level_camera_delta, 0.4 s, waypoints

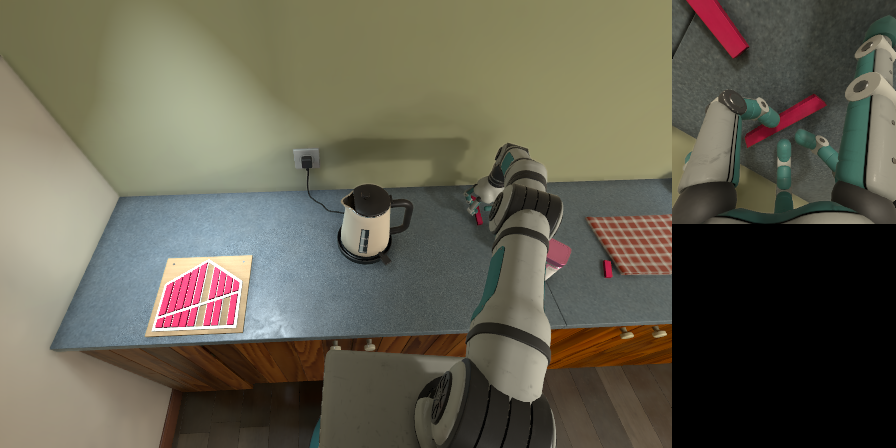R 503 883 700, 0 100 4, -100 -1 6, 27, tips 0 -22 133, 110 -35 132, 12 17 133, -13 18 133, -113 -37 129. Base. Camera 905, 0 81 59, 100 0 0

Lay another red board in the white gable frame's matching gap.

R497514498500501500500t500501500i503499497m500500500r501499500l500500500 B500500500
